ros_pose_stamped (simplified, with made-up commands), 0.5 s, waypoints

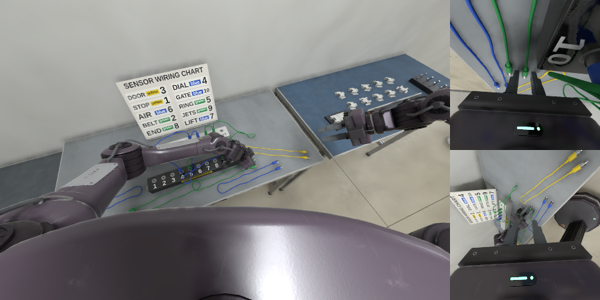R 447 -367 250, 22 65 -73, -54 -54 -64, 28. L 455 -137 21, 21 -53 -82, 93 37 0, 24. Base. Head 0 60. Camera 122 -3 706, 49 0 -87, 0 -100 0
right_pose: {position: {x: 0.4470, y: -0.3674, z: 0.2496}, orientation: {x: -0.877, y: 0.308, z: 0.006, w: 0.370}}
right_gripper: {position: 0.0285}
left_pose: {position: {x: 0.4550, y: -0.1375, z: 0.0211}, orientation: {x: 0.534, y: 0.792, z: -0.167, w: 0.246}}
left_gripper: {position: 0.0241}
base: {forward: 0.0000, left: 0.0000, turn_left: 0.000}
head: {pan: 0.001, tilt: 1.050}

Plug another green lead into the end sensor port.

right_pose: {position: {x: 0.4469, y: -0.3674, z: 0.2497}, orientation: {x: -0.877, y: 0.308, z: 0.006, w: 0.370}}
left_pose: {position: {x: 0.4547, y: -0.1373, z: 0.0148}, orientation: {x: 0.537, y: 0.789, z: -0.169, w: 0.245}}
left_gripper: {position: 0.0001}
base: {forward: 0.0001, left: 0.0000, turn_left: 0.000}
head: {pan: -0.001, tilt: 1.050}
